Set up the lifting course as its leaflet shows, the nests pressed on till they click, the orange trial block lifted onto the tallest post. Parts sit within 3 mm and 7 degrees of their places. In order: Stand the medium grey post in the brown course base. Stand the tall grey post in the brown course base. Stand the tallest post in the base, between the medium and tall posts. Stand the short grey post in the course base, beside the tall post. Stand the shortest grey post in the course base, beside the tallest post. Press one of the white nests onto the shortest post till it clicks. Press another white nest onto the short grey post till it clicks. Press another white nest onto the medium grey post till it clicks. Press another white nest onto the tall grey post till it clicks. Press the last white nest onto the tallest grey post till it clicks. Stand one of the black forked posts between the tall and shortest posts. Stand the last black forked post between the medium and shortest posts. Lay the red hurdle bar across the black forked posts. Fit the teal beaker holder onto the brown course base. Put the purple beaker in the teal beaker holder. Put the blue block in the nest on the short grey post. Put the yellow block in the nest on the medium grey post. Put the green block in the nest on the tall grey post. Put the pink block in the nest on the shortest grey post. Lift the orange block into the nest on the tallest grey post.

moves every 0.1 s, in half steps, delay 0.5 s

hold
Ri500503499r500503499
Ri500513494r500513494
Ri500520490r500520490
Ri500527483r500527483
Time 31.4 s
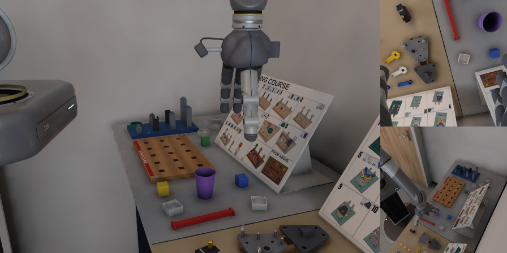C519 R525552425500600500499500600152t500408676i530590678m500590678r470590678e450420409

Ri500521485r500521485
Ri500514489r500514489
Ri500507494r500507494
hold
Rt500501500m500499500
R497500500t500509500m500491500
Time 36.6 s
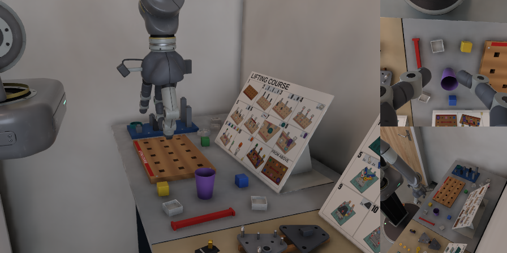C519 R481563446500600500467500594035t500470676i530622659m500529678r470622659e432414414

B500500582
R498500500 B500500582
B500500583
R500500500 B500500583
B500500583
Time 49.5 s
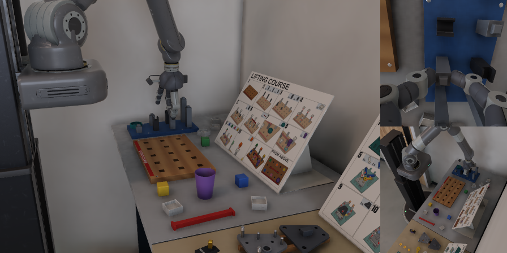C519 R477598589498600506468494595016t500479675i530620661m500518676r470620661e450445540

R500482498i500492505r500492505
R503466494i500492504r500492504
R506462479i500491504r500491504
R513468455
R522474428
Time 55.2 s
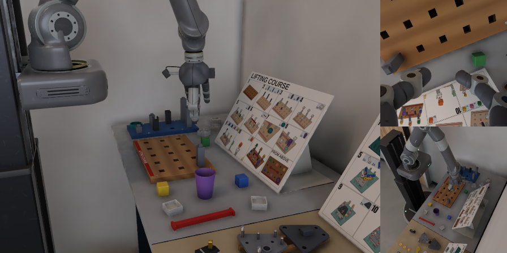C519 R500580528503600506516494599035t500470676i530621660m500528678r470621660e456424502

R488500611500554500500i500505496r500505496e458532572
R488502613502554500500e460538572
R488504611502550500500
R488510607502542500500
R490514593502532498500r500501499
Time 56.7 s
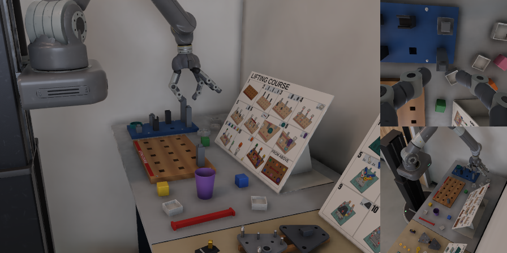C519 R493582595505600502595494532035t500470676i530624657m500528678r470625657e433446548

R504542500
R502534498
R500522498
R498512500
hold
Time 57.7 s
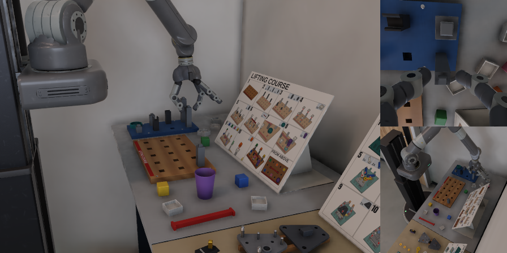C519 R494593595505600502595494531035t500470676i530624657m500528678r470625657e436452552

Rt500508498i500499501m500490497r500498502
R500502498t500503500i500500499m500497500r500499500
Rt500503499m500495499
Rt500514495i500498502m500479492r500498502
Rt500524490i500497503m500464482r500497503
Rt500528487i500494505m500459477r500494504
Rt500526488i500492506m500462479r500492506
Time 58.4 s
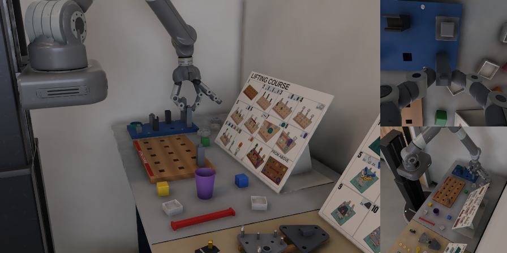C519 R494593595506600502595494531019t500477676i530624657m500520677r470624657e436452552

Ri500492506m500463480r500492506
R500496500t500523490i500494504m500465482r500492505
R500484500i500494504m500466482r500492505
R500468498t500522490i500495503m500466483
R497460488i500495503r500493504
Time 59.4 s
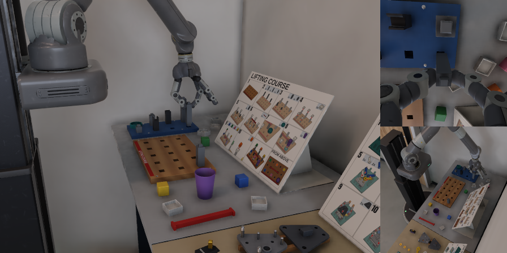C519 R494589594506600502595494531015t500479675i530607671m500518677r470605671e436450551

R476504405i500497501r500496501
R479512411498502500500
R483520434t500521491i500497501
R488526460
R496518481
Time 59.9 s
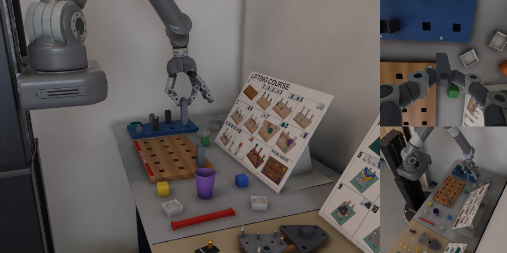C519 R489582575506600503595494531015t500479675i530601674m500518677r470598675e433438540

hold
hold
hold
R498510502
R498520502500498500500
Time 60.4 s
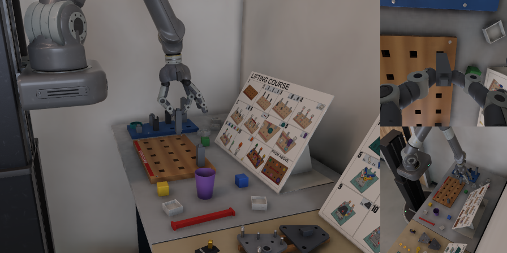C519 R484587557506600502595494530015t500479675i530595676m500518677r470594676e436432532

R498522500
R500518500
R500516500
R500516500
R500510498
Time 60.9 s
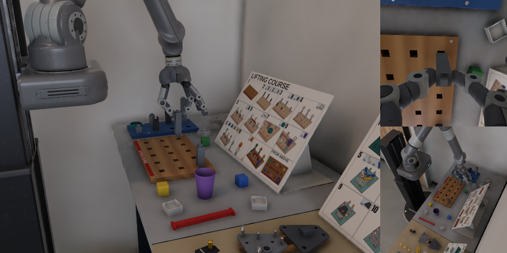C519 R484589557506600502595494531015t500479675i530595676m500518677r470594676e436433533

hold
hold
hold
R500504500t500511496m500483493
Rt500499500m500499500
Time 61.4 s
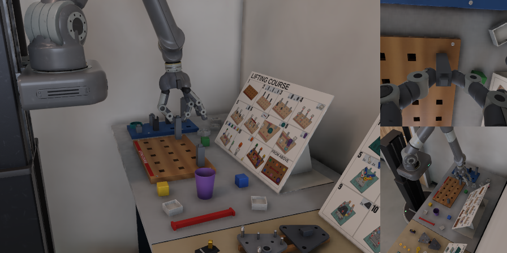C519 R484593557506600502595494531015t500480675i530595676m500518677r470594676e440436535

R500502500t500498500m500501500
R500500500t500497500m500502500
Rt500497500m500503500
Rt500493500i500509496m500508500r500509496
Rt500493500i500517491r500519490
Ri500517490r500517490
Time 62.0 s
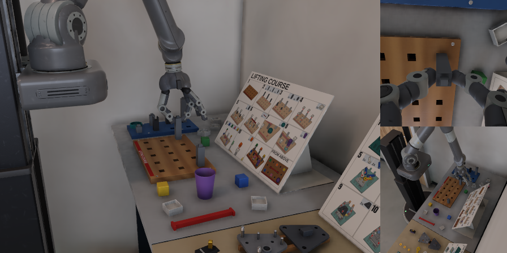C519 R484593557506600502595494531018t500478675i530595676m500519678r470594676e440436535

R500496500i500516489r500516489
R500478500i500514489r500512491
R501460506i500511492r500511492
R503450532r500506496
R505452563i500503498r500503497
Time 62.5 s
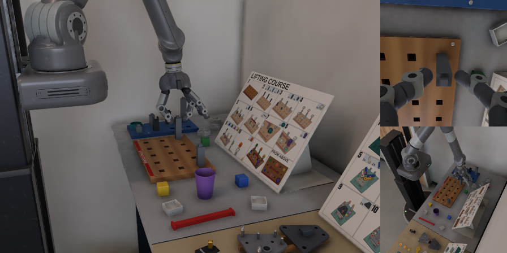C519 R484593557506600502595494531033t500471675i530606670m500527678r470607670e440436535

R507460583i500501499
R508468591r500501499
R508474593r500503497e476524536
R508478595i500503497r500503497e482528538
R508482597r500504496e488532537
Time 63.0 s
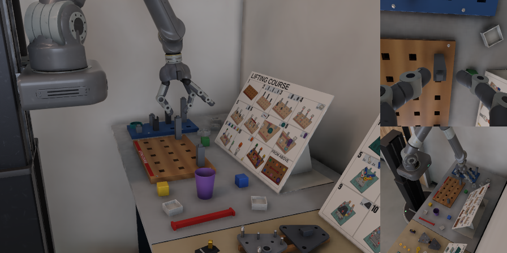C519 R485585562506600502595494531036t500469675i530624658m500528678r470624657e435433533

R508486595e494536538
R508492593r500505496e500540538
R507498587e502542536
R505510567e505540531
R503516545e506530521
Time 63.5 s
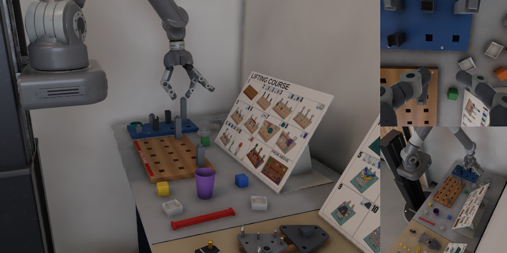C519 R487576587506600501595494531036t500469675i530622659m500528678r470620661e428437541

R502510520e505514511
R502502504e502502502
Re500498498
hold
R500502500
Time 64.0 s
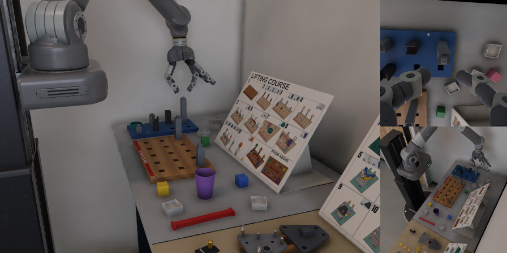C519 R488577610506600501595494531036t500469675i530623659m500528678r470625657e427449551

R500514500
R500528500
R500538500500498500500
R500538500502498500500
R500532498
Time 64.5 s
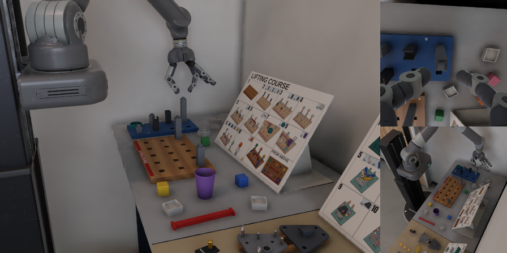C519 R489577611506600502595494531036t500469675i530623659m500528678r470625657e428451553

R500522498
R500510500
hold
hold
R500502500t500503500i500502498m500497500
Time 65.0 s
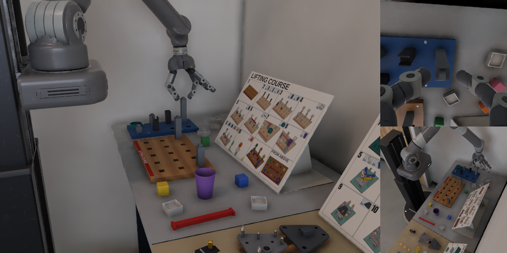C519 R489586611506600502595494532036t500469675i530623659m500528678r470625657e430455555

R500504500t500511500m500489500
Rm500489500
Rt500502500m500496499r500499500
Rt500511496i500500499m500483493r500497503
Rt500521491i500497502m500468484r500493506
Rt500528487i500494505m500460478r500493506
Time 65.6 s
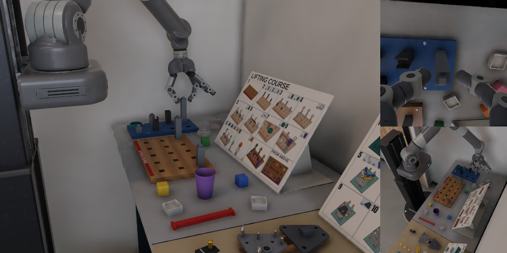C519 R489588611506600502595494532033t500471675i530622659m500527678r470625657e430456556

Ri500495504r500491508
Rt500527487i500496503m500461478r500493505
Ri500496503r500495504
R500496500i500496503r500494504
R500482500r500494504
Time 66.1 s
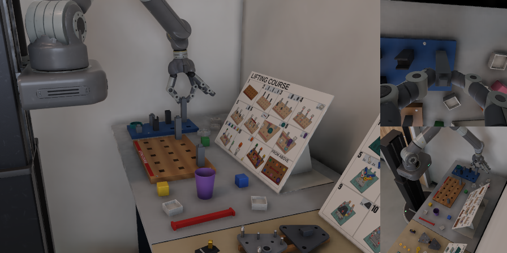C519 R489589611506600502595494532016t500478675i530616664m500517676r470620661e431456556

R502466498
R507454489
R517450476
R532456449
R544466424
R548476407e520460462
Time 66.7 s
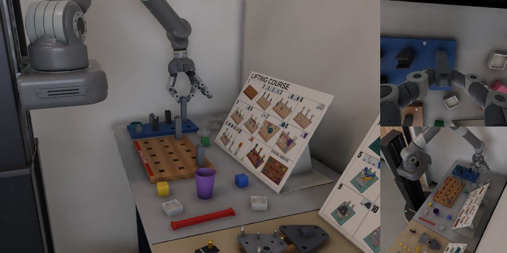C519 R489587611506600502595494532015t500479674i530609669m500517676r470607671e430455555

R541484402
R531492399
R525496396
R518500393
R509502394
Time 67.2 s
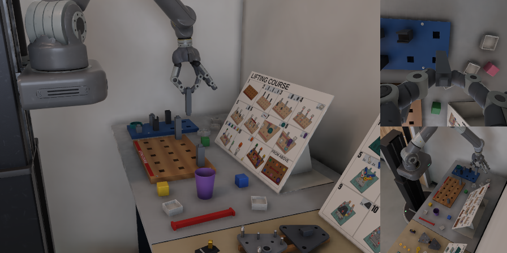C519 R495576601506600503594493532015t500479674i530609670m500517676r470605672e432445547

R499506393498502500500
R494510393
R487512394
R479514397e508480461
R470518402e508482463
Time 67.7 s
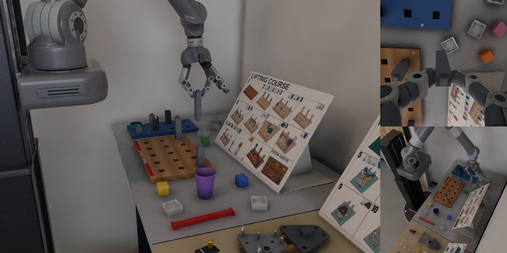C519 R504573572506600503594493532015t500479674i530609670m500517676r470605672e438435535

R466522410e512486465
R471524432
R479524455
R488516479
hold
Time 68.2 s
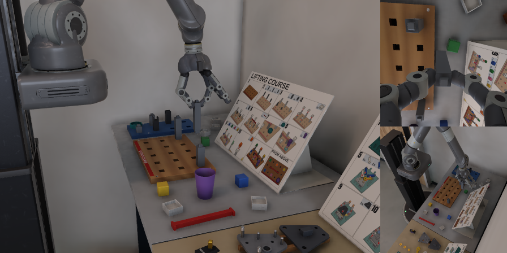C519 R501576543506600503595493531015t500479674i530609670m500517676r470605672e442427522

hold
hold
R500510500
R498520502
R498522502
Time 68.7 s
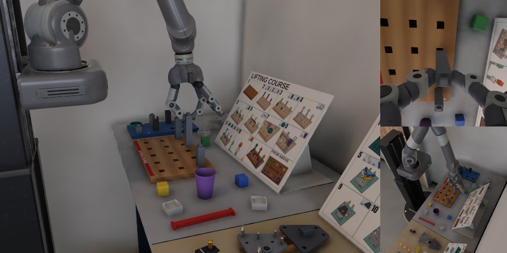C519 R495582527506600502595493531015t500479674i530609670m500517676r470605672e446425516

R500518500
R500516500
R500516498
R500510500
hold
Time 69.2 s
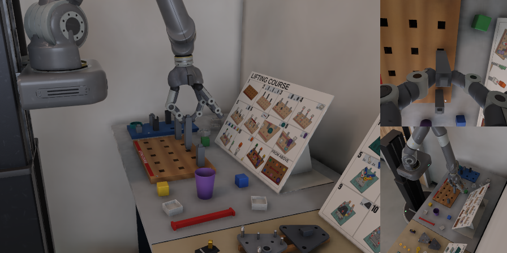C519 R494584527506600502595494531015t500479674i530609670m500517676r470605672e447427517

hold
hold
R500502500t500514495m500479492
R500504500t500499500m500499500
R500502500t500498500m500501500
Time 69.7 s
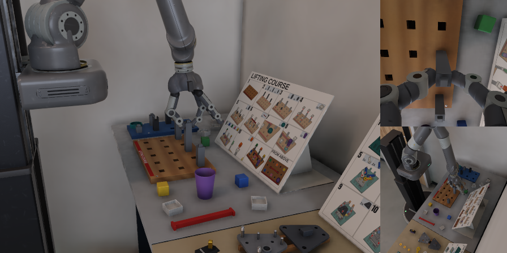C519 R494589527506600502595494531015t500479674i530609670m500517676r470605672e451429518

R500500500t500498500m500502500
Rt500497500m500503500
Rt500494500i500504497m500507500r500505496
Rt500493501i500508494m500507501r500511492
Rt500495501i500510492r500515489
Ri500508494m500503501r500513490
Rr500509493
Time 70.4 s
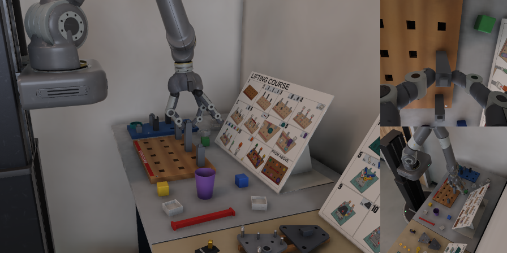C519 R494589528506600502595494531020t500477675i530609670m500520677r470605672e451429518

R500496500t500502500i500510491m500498500r500506495
R500478500t500504499i500507494m500492498r500501499
R495462506t500502500i500506494m500498500r500501499
R480464534t500506499i500503497m500492498r500499500
R467476563t500500501i500505496m500502501r500501499
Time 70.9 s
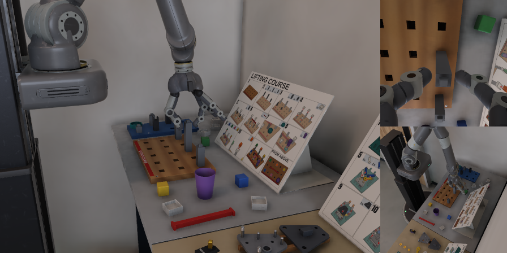C519 R494589528506600502595494531034t500470675i530615666m500527678r470619662e451429518

R457488584i500505496r500501499
R452498591
R450504593
R450506591
R450508593e453522545
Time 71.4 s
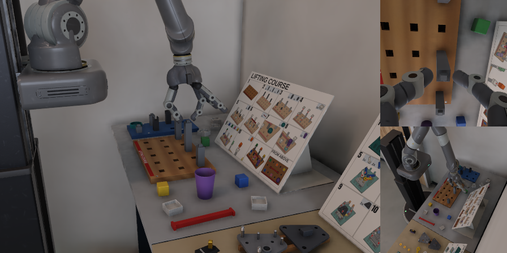C519 R492582530506600503595493531026t500473675i530620661m500523677r470623658e444425517

R452510591e453526545
R452512591
R450512591
R450514591
R452518591
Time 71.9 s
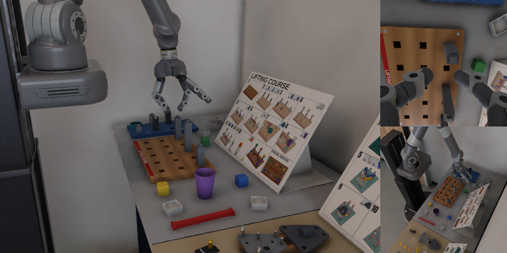C519 R480581555506600502595494531028t500473676i530625657m500525678r470624657e430428529

R454522588
R457524582
R467526561
R478526540
R490516519502500502500
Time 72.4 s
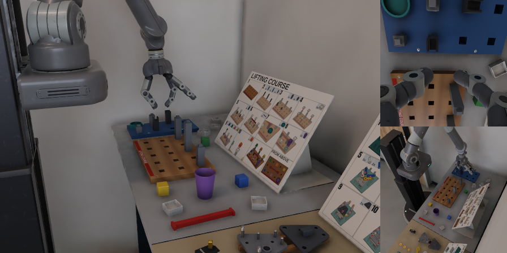C519 R466585580506600502595494531028t500473676i530625657m500525678r470624657e418436541

hold
hold
hold
hold
hold
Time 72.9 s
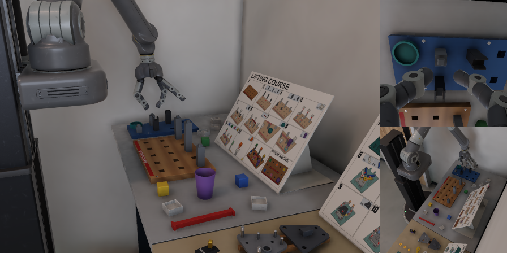C519 R456592599506600501595494531028t500473676i530625657m500525678r470624657e410447551

hold
hold
hold
R502514498
R502530498
R502540500
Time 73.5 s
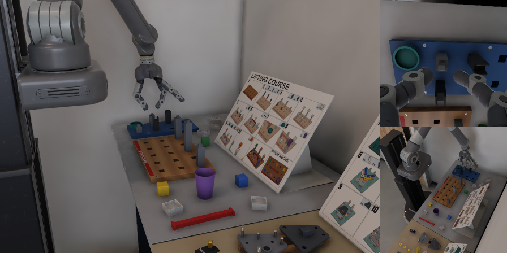C519 R455592600505600502595494531028t500473676i530625657m500525678r470624657e411447551

R500540502
R500532500e500522516
R500522500
R500510500
hold
R500500498
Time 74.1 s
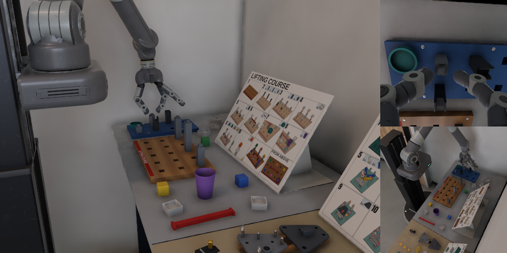C519 R456598600505600502595495531028t500473676i530625657m500525678r470624657e413450554

hold
hold
hold
R500502500t500505500m500495500
hold
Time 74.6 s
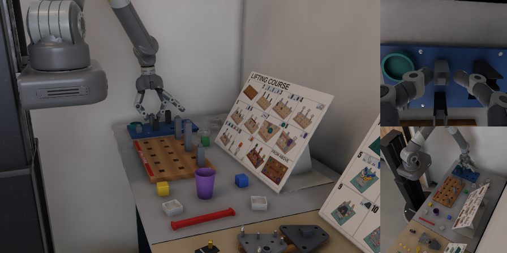C519 R456603600505600502595494531028t500473676i530625657m500525678r470624657e413454556

R500502500t500506500m500495500
Rt500505500m500495500
Rt500510496i500498502m500485494r500497502
Rt500520491i500494505m500470485r500493506
Rt500524489i500492506m500464481r500492506
Rt500521490i500492506m500468483r500492506
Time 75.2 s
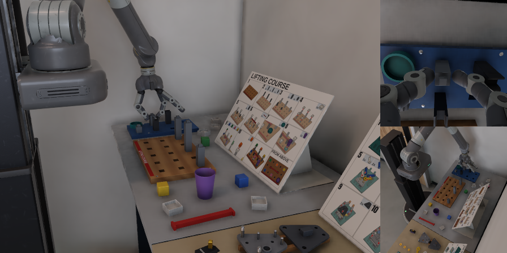C519 R455604600505600502595494531022t500476676i530625657m500521678r470624657e413454556

R500496498t500521491i500492506m500467484r500492506
R502484498i500492505r500492505
R502468500i500492505r500492505
R500456500i500492505r500492505
R500448496i500492505r500492505
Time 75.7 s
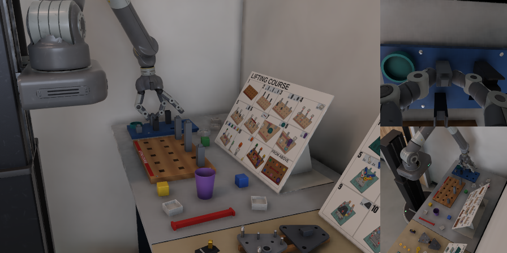C519 R455604600505600502595494531015t500480675i530619662m500518677r470619662e413454556

R498436480i500492505m500468484r500492504
R501430458i500491504r500492504
R499440434r500493503
R499456415i500495502
R500474405
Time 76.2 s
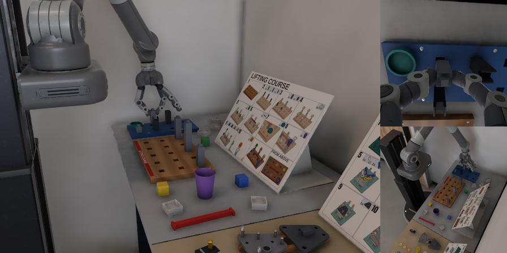C519 R456598600505600502595494531015t500480675i530607670m500518677r470606670e412450554

R501486401
R501496401
R499506401
R498518403
R500530409
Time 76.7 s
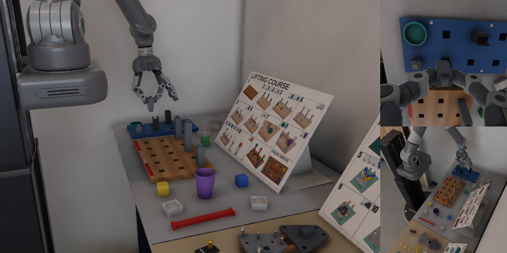C519 R455582586505600503595494531015t500480675i530596675m500518677r470595675e411435539

R500548426498500500500
R500562448e557524528
R501560472e559532533
R501548490e556528524
R500526498e537516512
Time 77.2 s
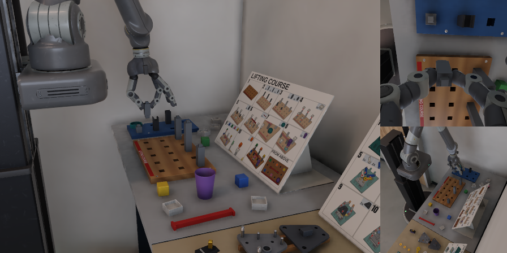C519 R455582559505600503595494531015t500480675i530595676m500518677r470595676e417425527

R498508500e514504503
Re502500498
hold
hold
R500510498502500496500
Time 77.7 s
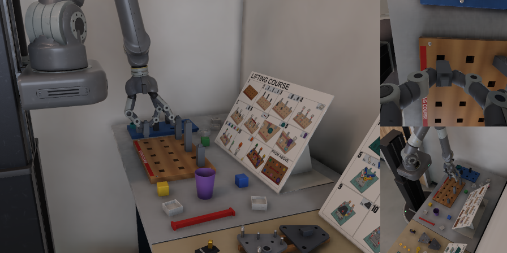C519 R455596547506600502595494531015t500480675i530595676m500518677r470595676e432431532

R498520498503500494500
R500520498502500496500
R500518500
R500518500
R500518502
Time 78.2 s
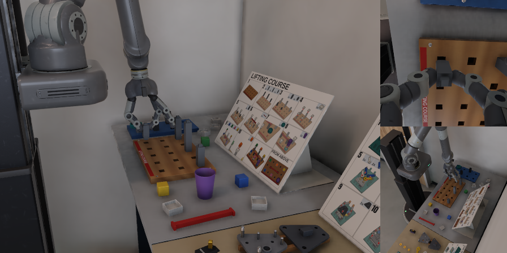C519 R455597547505600502595494531015t500480675i530595676m500518677r470595676e434432533

hold
R500502500
hold
Rt500521491m500467484
Rt500516494m500474489
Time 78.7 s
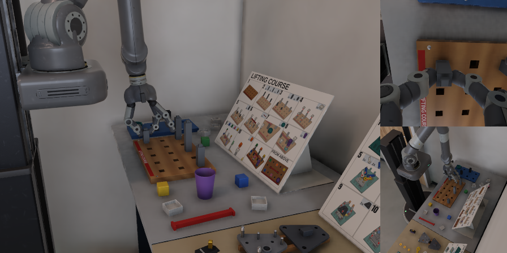C519 R455603547508600503595491531015t500480675i530595676m500518677r470595676e442436534

Rt500506498m500491497
R502500498t500499500m500501500
Rt500498500m500502500
Rt500497500m500503500
Rt500497500m500503500
Rt500497500i500502499r500502499
hold
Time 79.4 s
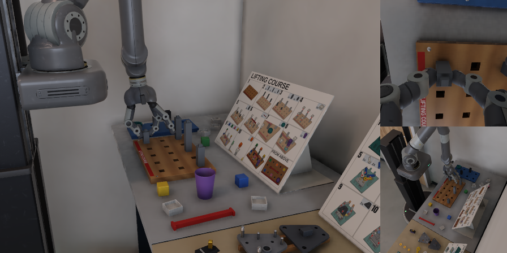C519 R455604547508600504595491531016t500479675i530595676m500519677r470595676e444437534

Rt500498500i500514493m500501500r500513493
R500496500i500517491m500501500r500520489
R500480500t500498500i500516490m500501500r500517490
R500460500500498500500i500516489m500501500r500516489
R500442502500492500500i500513490r500511492
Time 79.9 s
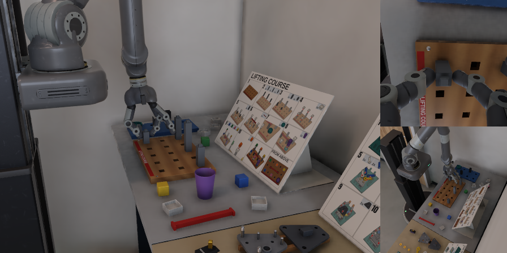C519 R455604547508600504595491531024t500475676i530595676m500523678r470595676e444437534

R500432504500484500500r500508494
R501442512498472500500i500503497r500503497
R504460519498460500500i500504496r500501499
R507474527498450500500r500501499
R508482533498446502500r500504496
